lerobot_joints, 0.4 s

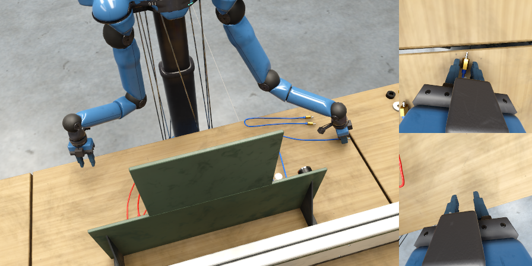R joints 59 -4 122 12 -107 -44, 298 -491 132, 25 -5 -97, -18 -98 0, 37. L joints 50 25 61 -10 -67 29, 422 675 16, 9 35 -93, 97 -23 0, 29. Torso joints 833. Base. Camera 1206 -140 1473, -57 10 -82, 24 97 -6
{"right_j1.pos": 58.5, "right_j2.pos": -4.1, "right_j3.pos": 121.8, "right_j4.pos": 11.5, "right_j5.pos": -107.2, "right_j6.pos": -44.0, "right_grip.pos": 40, "left_j1.pos": 49.8, "left_j2.pos": 24.7, "left_j3.pos": 61.4, "left_j4.pos": -9.9, "left_j5.pos": -67.1, "left_j6.pos": 29.0, "left_grip.pos": 31, "t1.pos": 833.2, "forward.pos": 0.0, "left.pos": 0.0, "turn_left.pos": 0.0}

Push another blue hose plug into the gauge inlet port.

{"right_j1.pos": 58.5, "right_j2.pos": -4.1, "right_j3.pos": 121.9, "right_j4.pos": 11.5, "right_j5.pos": -107.2, "right_j6.pos": -43.9, "right_grip.pos": 40, "left_j1.pos": 49.6, "left_j2.pos": 25.0, "left_j3.pos": 60.7, "left_j4.pos": -10.4, "left_j5.pos": -67.1, "left_j6.pos": 29.2, "left_grip.pos": 0, "t1.pos": 833.0, "forward.pos": 0.0, "left.pos": -0.1, "turn_left.pos": 0.0}
